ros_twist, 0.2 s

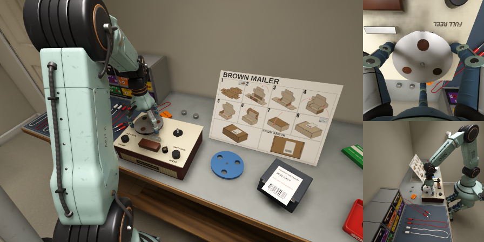R 405 142 930, -3 -1 -100, 56 83 -3, 124, tips 0 -72 147, 59 32 147, -62 34 147. Base. Camera -108 -242 1454, 69 31 -65, 33 -94 -8

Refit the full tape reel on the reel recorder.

twist: {linear: {x: -0.002, y: -0.005, z: 0.114}, angular: {x: 0.00, y: 0.00, z: 0.00}}
gripper: {position: 0.141}
thumb: {thumb_x: 0.000, thumb_y: -0.038, thumb_z: 0.000}
index: {index_x: 0.047, index_y: 0.030, index_z: 0.000}
middle: {middle_x: -0.037, middle_y: 0.026, middle_z: 0.000}
cmd_vel: {linear: {x: 0.000, y: 0.000}, angular: {z: 0.00}}
